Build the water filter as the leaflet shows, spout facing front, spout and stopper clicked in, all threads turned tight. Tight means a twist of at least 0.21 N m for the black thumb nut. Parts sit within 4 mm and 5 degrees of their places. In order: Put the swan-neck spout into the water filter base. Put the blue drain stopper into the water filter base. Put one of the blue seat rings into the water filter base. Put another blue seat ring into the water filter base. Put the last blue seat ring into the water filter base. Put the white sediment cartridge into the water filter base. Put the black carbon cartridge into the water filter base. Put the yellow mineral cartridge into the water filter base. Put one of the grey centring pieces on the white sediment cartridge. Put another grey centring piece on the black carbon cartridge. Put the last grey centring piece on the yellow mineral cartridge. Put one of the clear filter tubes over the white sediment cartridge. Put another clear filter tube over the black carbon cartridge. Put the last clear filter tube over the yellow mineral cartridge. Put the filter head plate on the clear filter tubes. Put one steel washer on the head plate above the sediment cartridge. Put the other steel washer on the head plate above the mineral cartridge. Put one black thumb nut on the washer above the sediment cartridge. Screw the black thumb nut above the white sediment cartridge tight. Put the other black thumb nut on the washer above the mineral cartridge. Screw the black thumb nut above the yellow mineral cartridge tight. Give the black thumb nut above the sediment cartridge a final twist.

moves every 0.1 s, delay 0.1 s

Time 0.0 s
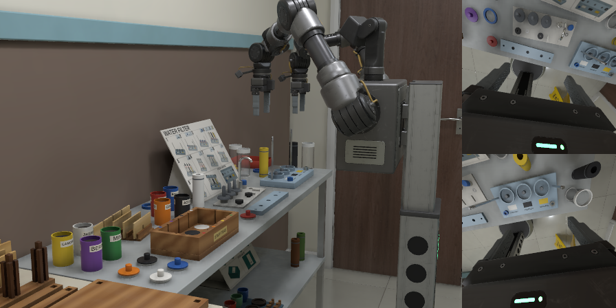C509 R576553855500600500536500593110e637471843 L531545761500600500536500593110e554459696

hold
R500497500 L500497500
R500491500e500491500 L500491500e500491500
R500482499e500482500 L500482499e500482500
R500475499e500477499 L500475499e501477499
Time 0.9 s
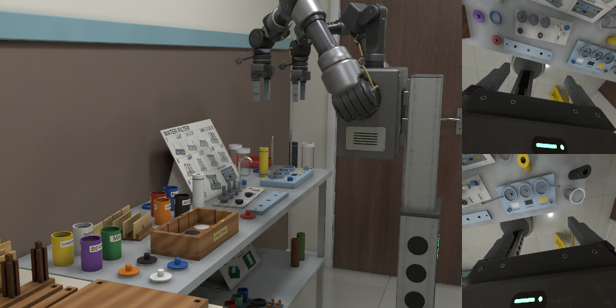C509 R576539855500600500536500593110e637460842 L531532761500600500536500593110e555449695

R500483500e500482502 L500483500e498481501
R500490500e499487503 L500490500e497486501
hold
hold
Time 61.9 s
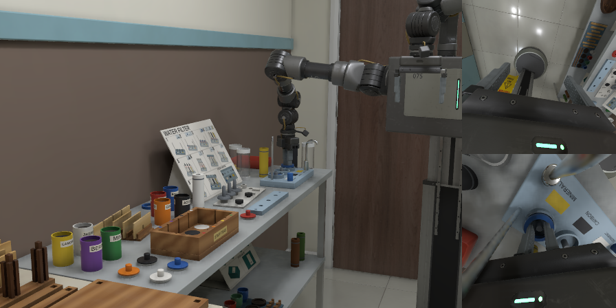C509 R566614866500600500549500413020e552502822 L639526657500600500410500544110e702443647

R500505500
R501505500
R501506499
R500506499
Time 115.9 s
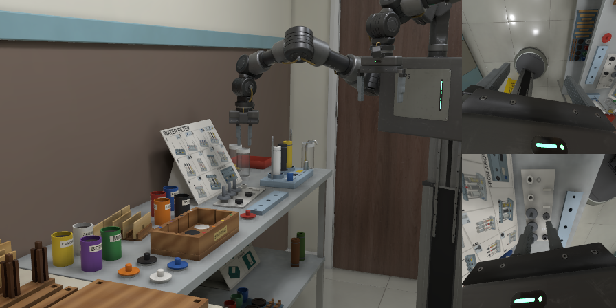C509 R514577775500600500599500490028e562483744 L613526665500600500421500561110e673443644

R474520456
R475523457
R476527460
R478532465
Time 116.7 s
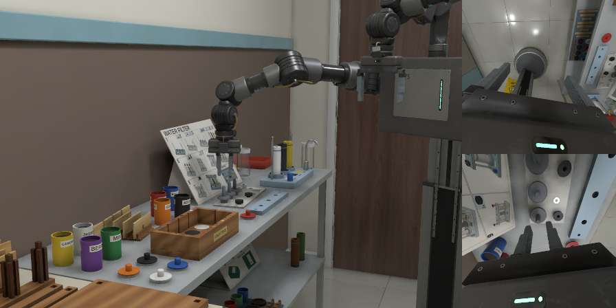C509 R497600745500600500599500489028e556504745 L613527665500600500421500561110e673443644

R499511500
hold
R500500501
hold
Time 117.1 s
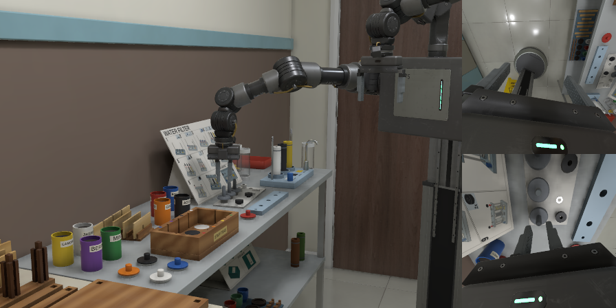C509 R497604744500600499599500489028e555509746 L613526665500600500421500561110e673443644

hold
R500504500501500500500
R500508500
R500514500
R499517501
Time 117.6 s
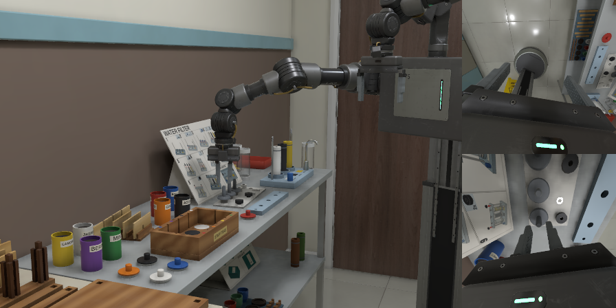C509 R497606744500600500599500489028e554510746 L613526665500600500421500561110e673443644

R500517501
R500513500
R500508499
Re500507500
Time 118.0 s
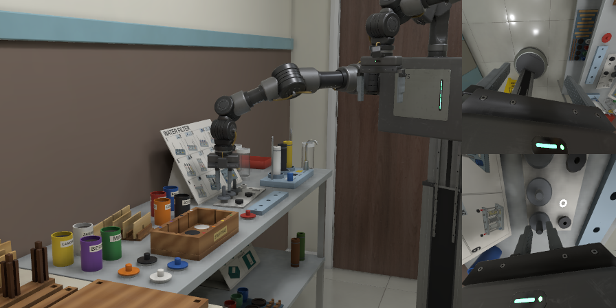C509 R497613745500600500599500489028e554515747 L613526665500600500421500561110e673443644

R500500500
hold
hold
R501500500500500500472
hold
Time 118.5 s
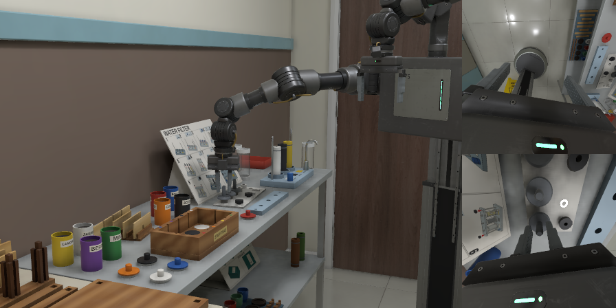C509 R496614745500600500599500489028e554517747 L613526665500600500421500561110e673443644

R500500500
hold
hold
hold
hold
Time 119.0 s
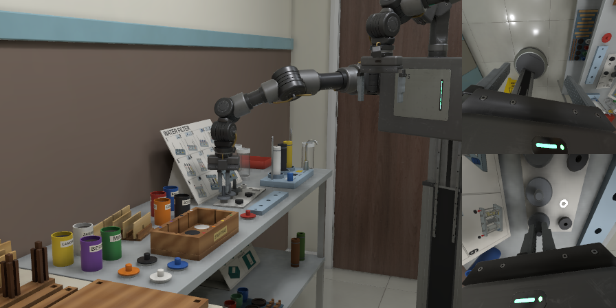C509 R497614745500600500599500489012e554517747 L613526665500600500421500561110e673443644

hold
R500493500
R500484500
R502471502
R504462506
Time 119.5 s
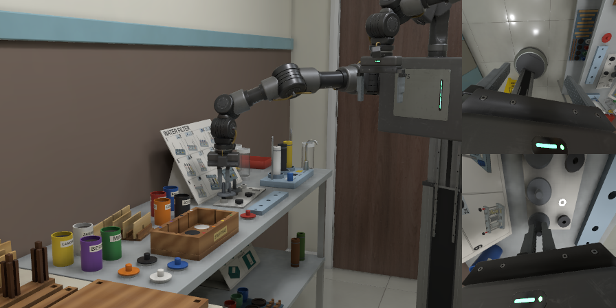C509 R497609745500600500599500489012e554515746 L613527665500600500421501561110e673443644

R511457515
R517456525
R521458532
R523462536
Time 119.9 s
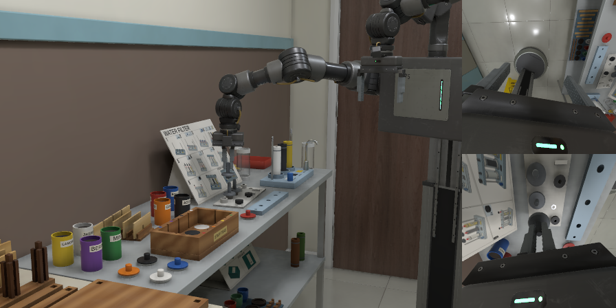C509 R502591752499600500599501489012e558501741 L613527665500600500421500561110e673443644

R525467539
R525468540e507470504
R526470542e506467509
R528472543e505471510
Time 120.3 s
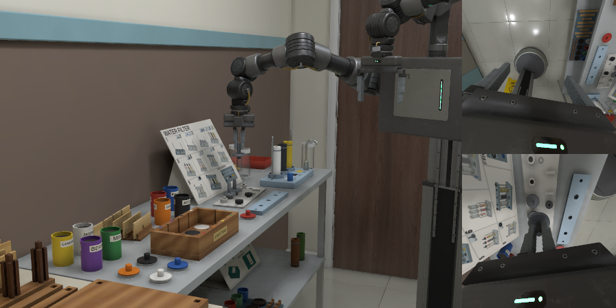C509 R512577769499600499599501489012e563489740 L613527665500600500421501561110e673443644

R529474544e503478510
R529476544e501482512
R529478545e500481516
R529480546e501474523
